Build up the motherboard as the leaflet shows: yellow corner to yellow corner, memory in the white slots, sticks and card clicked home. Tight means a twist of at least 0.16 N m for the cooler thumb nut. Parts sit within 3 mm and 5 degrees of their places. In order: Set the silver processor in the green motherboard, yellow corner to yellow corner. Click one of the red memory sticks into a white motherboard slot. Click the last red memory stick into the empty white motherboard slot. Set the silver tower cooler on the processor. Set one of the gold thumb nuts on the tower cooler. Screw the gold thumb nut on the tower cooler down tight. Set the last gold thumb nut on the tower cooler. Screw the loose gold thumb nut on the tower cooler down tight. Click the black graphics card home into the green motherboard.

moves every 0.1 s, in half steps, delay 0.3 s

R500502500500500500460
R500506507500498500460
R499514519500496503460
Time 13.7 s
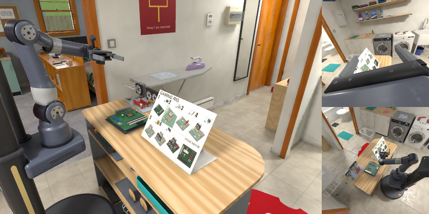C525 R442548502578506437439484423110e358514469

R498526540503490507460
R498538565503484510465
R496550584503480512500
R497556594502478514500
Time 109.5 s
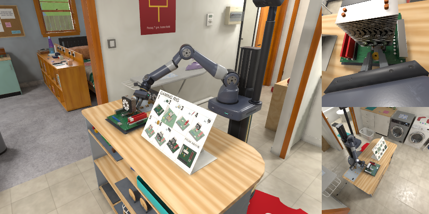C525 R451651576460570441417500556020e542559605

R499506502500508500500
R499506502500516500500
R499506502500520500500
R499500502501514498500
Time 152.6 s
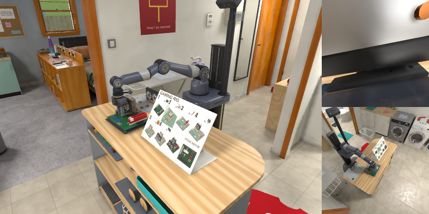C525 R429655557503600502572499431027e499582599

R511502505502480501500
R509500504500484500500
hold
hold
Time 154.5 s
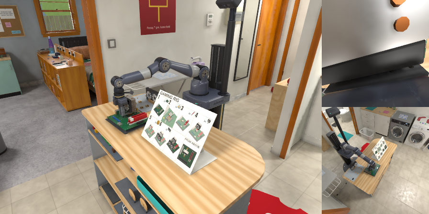C525 R430655558503600502563500422020e500579599

R501500503500530500500
R501500503501522498500
hold
R502500501500504500500
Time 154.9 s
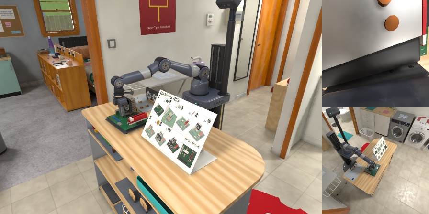C525 R430655558503600502557500418020e500578599

hold
hold
R502500501498502499510
R502500501498502499506
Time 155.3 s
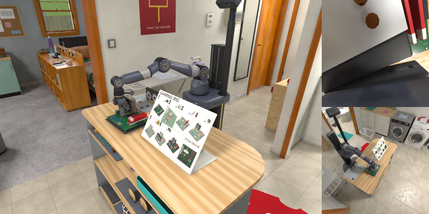C525 R430655558503600502549500413020e500579599

hold
hold
hold
hold
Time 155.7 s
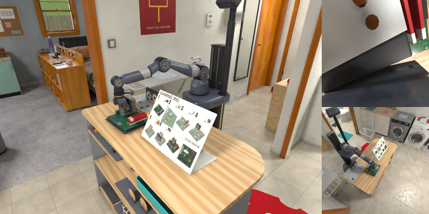C525 R431655558503600501548499412026e500578600

R499492502
R499482502
R502478501
R502480501
R502488501
hold
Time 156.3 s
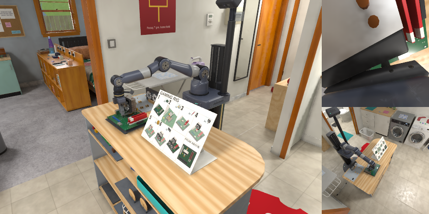C525 R430653558503600501548499412026e500578600

hold
hold
R500496500500496500522
R500490500500490500500
R501478503500482500500
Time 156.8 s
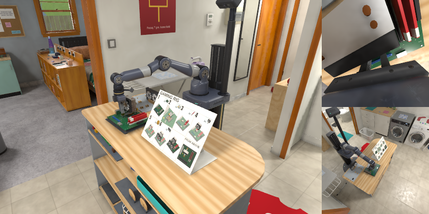C525 R430650558503600501548499412026e501577600

R501462503500476500500
R498438504500480500500
R500420504502484501500
R504410512502486501500
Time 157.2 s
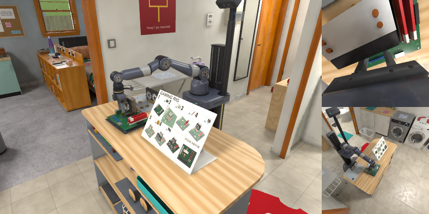C525 R430647558503600501556499417048e501576600

R509410521504484500500
R516412539510480498500
R524420551514476497500
R532440559516472498500
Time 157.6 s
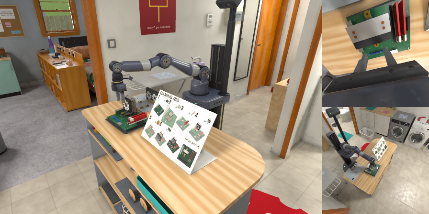C525 R430631559503600503565500424048e502572601

R537462563518470499500
R538486565518470499500
R538502565518468499500
R539510564519468497500
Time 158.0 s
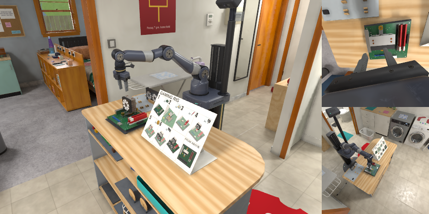C525 R436613571503599514580506440048e507559604

R539512562520468498500
R539514562520468500500
R539514562518468499500
R539512564518468499500
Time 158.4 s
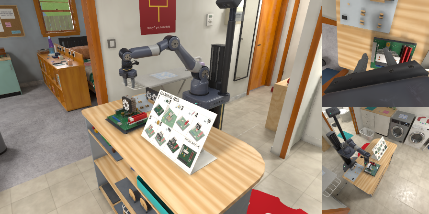C525 R443613583500597526590511459048e516544610

R537512563519470497500
R537512561519470497500
R537514561518468499500
R537512561518468499500
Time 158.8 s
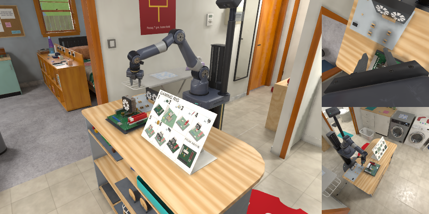C525 R452616599491591540598515487048e525534615

R536512560518468499500
R536514560518470499500
R537514561519470497500
R536512560519468497500
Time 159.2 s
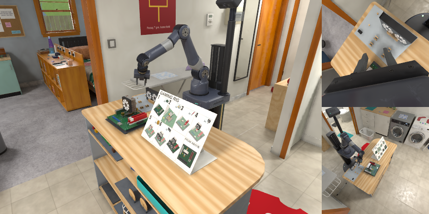C525 R460618612482586549598513513048e534527620

R534512559518468499500
R534512559518470499500
R536516558518470499500
R532528552518472499500
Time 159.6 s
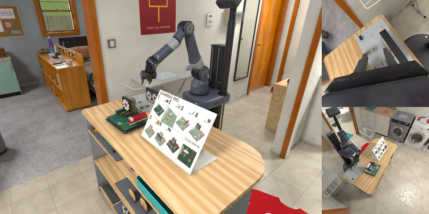C525 R468621625471579554592508538048e542522625

R526540541513478499500
R516540524507486499500
R507532509
R501520503502500501500
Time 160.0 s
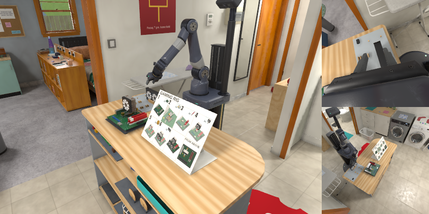C525 R474624636460573556583502556048e548519630

hold
hold
hold
hold
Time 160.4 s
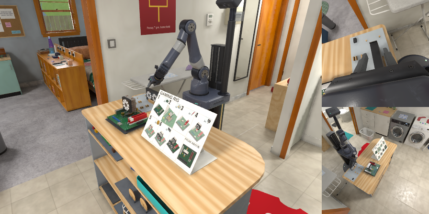C525 R476631639457571556579499561048e545520629

R498514499
R496530498501498503500
R496546498
R498554499500500500500
R500546500
R500532500
